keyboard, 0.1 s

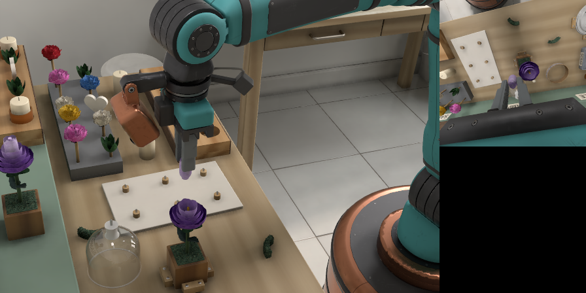R -26 622 817, 0 100 0, 36 0 -93, 19. Camera 835, 3 59 81, 100 -5 0

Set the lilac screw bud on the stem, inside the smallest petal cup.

> d1 f4 s9 x3
